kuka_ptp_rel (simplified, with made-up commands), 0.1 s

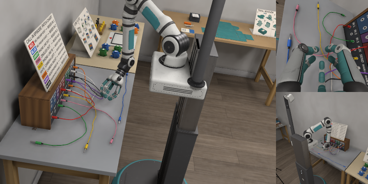R joints 35 55 132 -87 -45 98, 401 -20 114, 37 61 -70, 71 -67 -21, 39, tips 0 -27 146, 27 -9 147, 16 22 147, -17 22 147, -26 -9 146. Torso joints 908. Camera 221 1493 1169, 0 -84 -55, -99 -8 13

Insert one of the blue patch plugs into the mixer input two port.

PTP_REL {A1 1.34, A2 0.94, A3 -0.96, A4 -5.54, A5 0.46, A6 -0.07}
GRIP(39.1)
